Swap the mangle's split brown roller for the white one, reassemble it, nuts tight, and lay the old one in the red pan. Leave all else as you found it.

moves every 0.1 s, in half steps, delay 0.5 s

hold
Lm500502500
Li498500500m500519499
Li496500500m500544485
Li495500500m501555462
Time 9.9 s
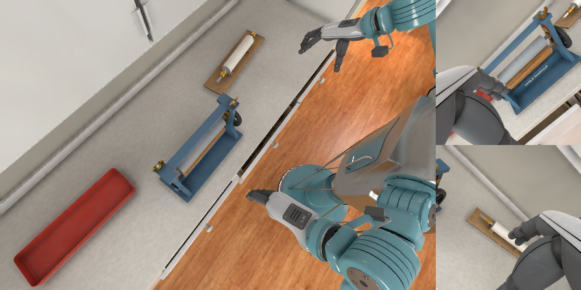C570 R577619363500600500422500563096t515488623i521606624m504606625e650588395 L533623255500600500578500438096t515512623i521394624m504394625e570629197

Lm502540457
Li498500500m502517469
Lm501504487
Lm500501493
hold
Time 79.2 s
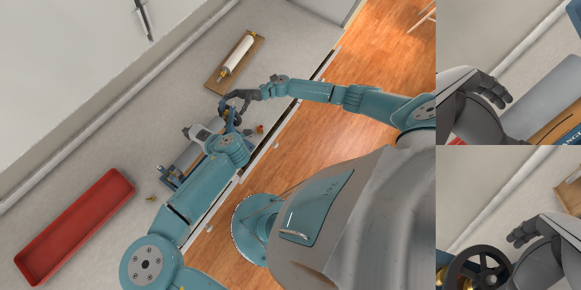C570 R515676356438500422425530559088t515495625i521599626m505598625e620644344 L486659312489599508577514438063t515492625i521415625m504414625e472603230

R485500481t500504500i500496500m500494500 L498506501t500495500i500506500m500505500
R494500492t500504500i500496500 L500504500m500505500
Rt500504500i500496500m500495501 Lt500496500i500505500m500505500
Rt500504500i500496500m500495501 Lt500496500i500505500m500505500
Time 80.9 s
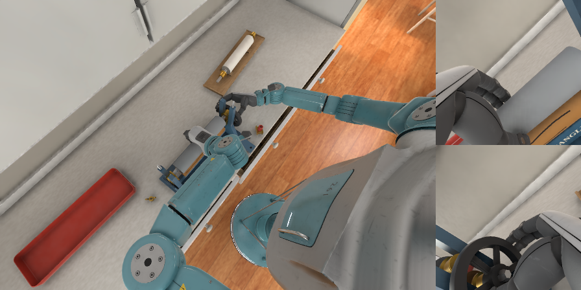C570 R510676350438500421422516561067t515506625i521589626m504588626e616650338 L486663312489599508577513438041t515481624i521426625m504425625e472605230

R517500522 L503402500e496446498
R517500522 L499404496e496448495
R519500521 L492412486e492452483
R517500522503500500500 L473434462e484466459
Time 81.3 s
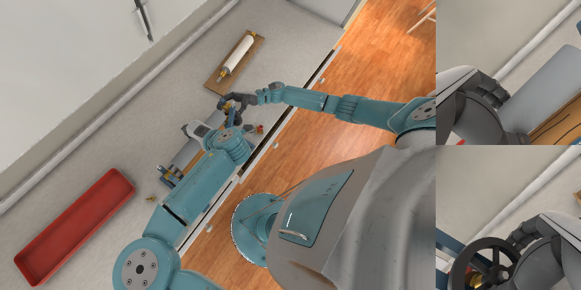C570 R511675351438500421422516561063t515507625i521586626m504585625e616649338 L485649312489599509577514438041t515481624i521426625m504426625e471600230

R517498522508500497500 L456466433e472486425
R518498524514498492500 L442490413e467500396
R521496524519498485500 L439496408e474502388
R519494518523498484500 L439494408e484502388
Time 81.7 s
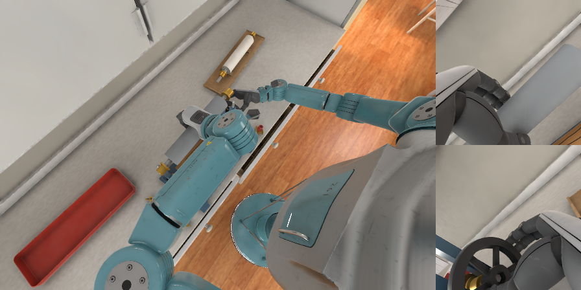C570 R513676354438500422423516561063t515507625i521585626m503585625e617648339 L485630311489599508577514438041t516482624i521426625m504426625e470589230

R519500515526498482500 L439496408e491506385
R519502515526496482500 L439496408t501467490m501512497e501502385
R521504514526496482500 L439498408e510502383
R521506511526498482500 L439496408e520504388
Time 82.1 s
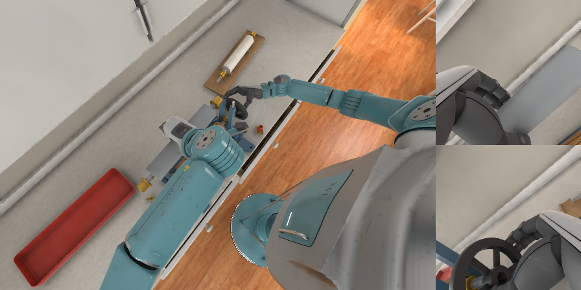C570 R517676359439508422423515562063t513507625i521585625m503585625e619647341 L475624297489599509577514438041t516482624i521426625m504426625e465585216

R521506511526498482500 L439496408e528504392
R520504512526498482500 L437494410e534504397
R520506512526496482500 L440498410e540502405
R521506511526496482500 L441504414
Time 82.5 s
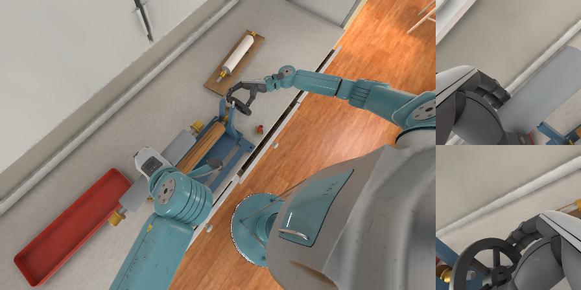C570 R521677362442530424423513563063t513507625i521585625m503585625e625640347 L462624278489599509577514438041t515482624i521426625m504426625e463586191

R520506512526498482500t505534494m501487498 L446510421
R520508510526498482500 L453524427
R519506511526498482500 L457532435
R520506512526496482500 L462544441
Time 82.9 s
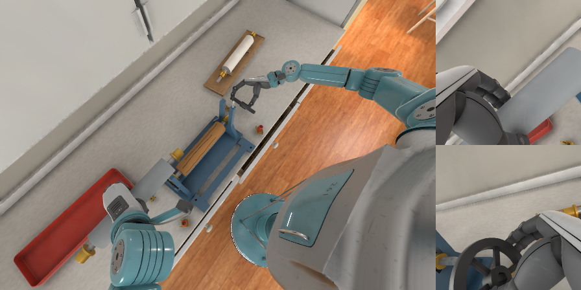C570 R525680365449552431424511564063t513507625i521585625m503585625e630633352 L449624259489599509577514438041t514482624i521426625m505426626e469587168

R521508511526496482500 L466554450
R520508510526498482500 L472566458
R519508511526498482500 L477576464
R519508511526498482500 L483586472
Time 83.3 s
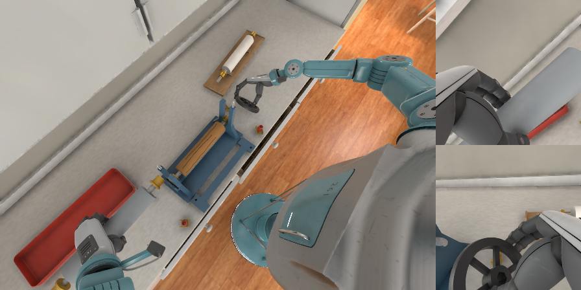C570 R530682368458570442424508565063t514507624i521585625m504585625e632625356 L438629242489599508577514438041t514482624i521426625m505426626e478588153

R519508511526498482500 L487596480
R520508510526498482500 L491602485
R520508510526496482500 L491604485
R517510509526496482500 L491602485t504467490m500513496
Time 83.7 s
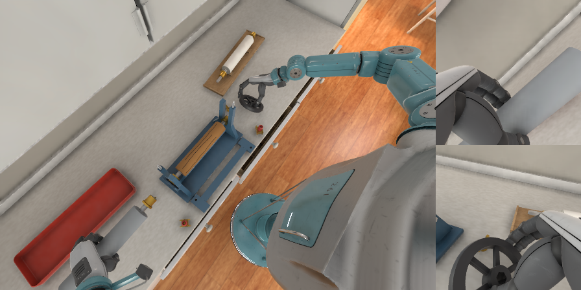C570 R534685370469585457424505564063t514507624i521585625m504585625e634620358 L431642232489599508577514438041t514482624i521426625m505426626e483590146

R515512506526498482500 L493600485
R510516503526498482500 L496590488
R504518499526498482500 L498578494e486530524
R500516497521498484500 L499552498e489522519
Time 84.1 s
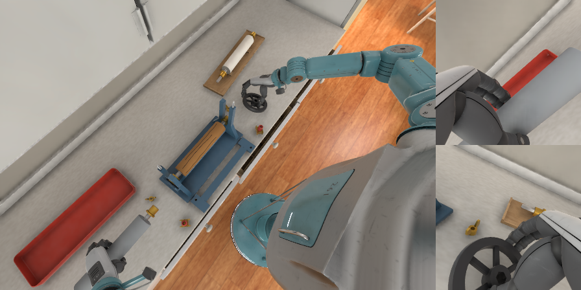C570 R538687373482595474423503564063t515507625i521585625m504584625e634619358 L428663228489599508577514438041t514482624i521426625m505426626e483593147

R499510498511498491500 L500522500e495510509
R500502500 L502502499e498502504
Le500500500
hold
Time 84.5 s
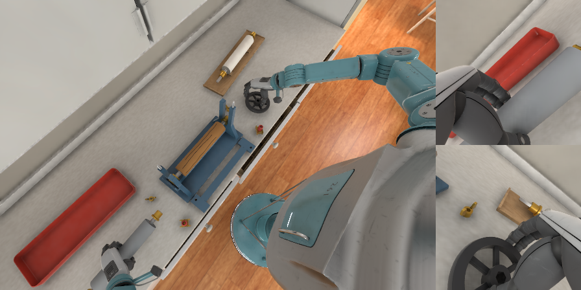C570 R541691375495600493422500563063t515507625i521585625m504584625e633620358 L426684225489599508577513438041t515482624i521426625m505426626e480600151

hold
hold
hold
hold
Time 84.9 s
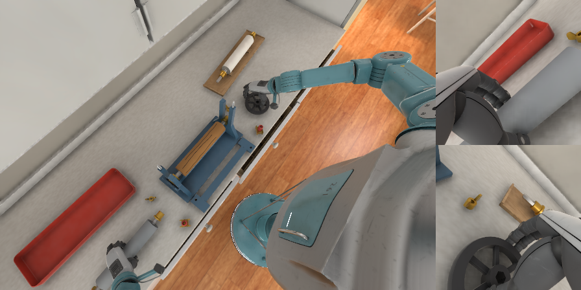C570 R541693375500600500422500562063t516507625i521585625m504584625e631624357 L426690225489599508577514438041t515482624i521426625m505426626e478603154

R503496500
hold
L503494500
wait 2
Rt501534494i498478497m502487498
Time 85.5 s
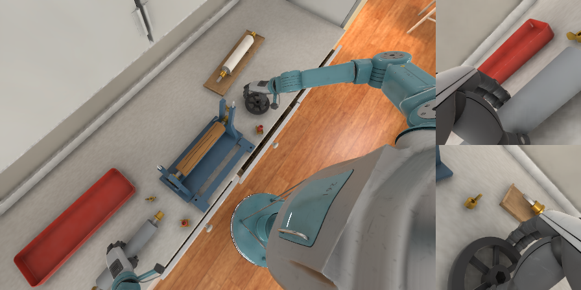C570 R541693375500600500422500562063t516507625i521585625m504584625e631624357 L426690225489599508577514438041t515482624i521426625m505426626e478603154

L502496499
R501504502499500498500 L502502499
R501510502498500497500 L502510499
R500512503495500496500 L501512502
R498510501t501526497i499483499m501491499 L500514500t502475494i500516497m500510497
R498506501499500498500t500509500i500494500m500497500 L500510500t501491499i500505499m500503499
R500502500t500499500i500501500m500501500 Lt500501500i500499500m500499500
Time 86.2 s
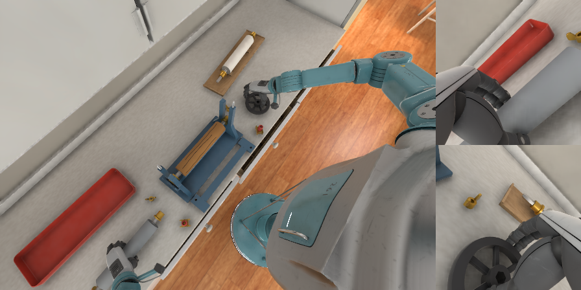C570 R542692375500600500422500562063t515507625i521585625m505584625e631623357 L426690225489599508577514438041t515482624i521426625m505426626e478603154

Rt500499500i500501500m500501500 Lt500501500m500499500
Rt500499500i500502500m500502500 Lt500501500i500498500m500498500
Rt500499500i500502500m500502500 Lt500502500i500498500m500498500
Rt500495500i499505500m500506500 Lt500506500i500495500m500495500
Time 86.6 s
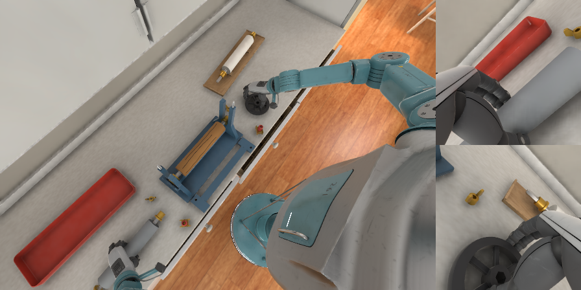C570 R541695376502600498422503562063t515507625i521585625m505584625e630624357 L426693225489599508577514438041t515482624i521426625m505426626e478605155

Rt500490500i500510500m500510500 Lt500509500i500490500m500491500
Rt500493500i500507500m500508500 Lt500506500i500492500m500493500
Rt500498500 Li500497500
R500502500
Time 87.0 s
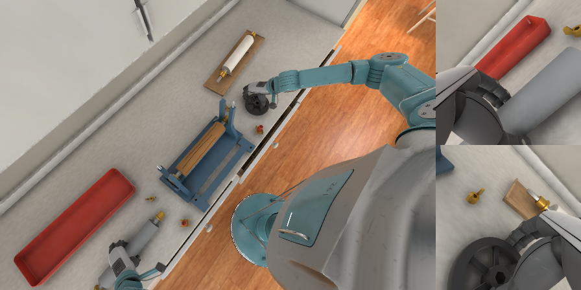C570 R541695376502600498422503562068t515504624i521588626m504587626e630625357 L426693225489599508577514438046t515484625i521423625m505423626e478605155

hold
R499502498
Lt500499500
hold
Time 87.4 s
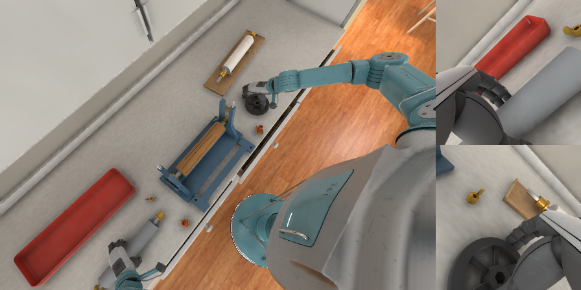C570 R541695376502600498422503562086t515496625i521596626m504596626e630625357 L426693225489599508577514438062t515492625i521414625m505415626e478605155

hold
R500492500 L502482499
R500482500 L505462496
R501474502 L508450497
R500474500 L510444503t500501500i500499500
R498472501 L520434522501500502500
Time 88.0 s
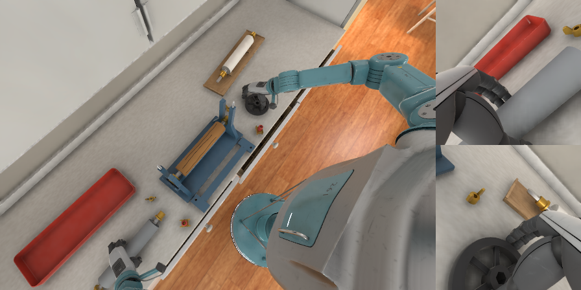C570 R541696376502600498422503562085t515497625i521596626m504597626e629625357 L426693225489599508577514438061t515491625i521415625m505415626e478605155

R498472504t500502500i500498500m500498500 L534424544502500503500
R497472522501500502500t500507500i500493500m500492500 L541418556502500503500
R492472542504498505500t500506500i500497500m500499500 L543418558
R491472553505498506500t500508501i500496501m500498500 L540418558502500503500
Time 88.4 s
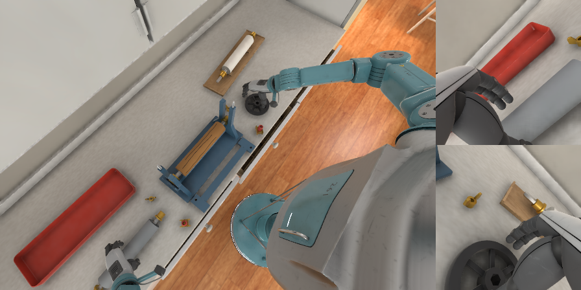C570 R541692376502600498422503562085t515497625i521596626m504597626e630623358 L427686225489599508577514438061t515491625i521415625m505415626e479602152

R489474554506498508500t500500499i500499500m500498500 L540418558e485484517
R490474556506496508500t500502499i500498499m500496499 L540418558504500502500
R490474556505496506500i500499499m500495499 L541418559
R490474556505498506500t500503500i500497500m500496500 L543422558501500502500
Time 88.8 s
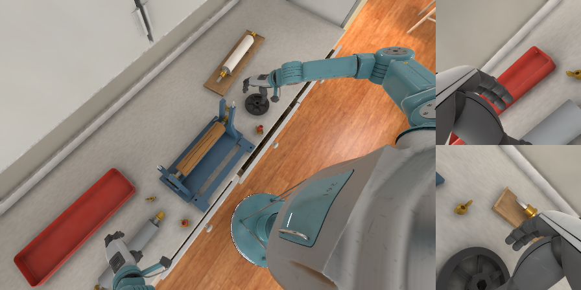C570 R541686379501600498421502562076t515501625i521592626m504592626e631621359 L434669234487599510577516439062t515492625i521414625m505415626e480598150

R489476554503498508500t500510500i500494500m500497500 L541424559502500503500
R490476556506498508500t501522499i500486500m500493500 L542434561502500503500
R492474555506498508500t500503500i500498500m500498500 L545444564502500503500
R491474553505498506500t499492500i500503500m500501500 L547456567
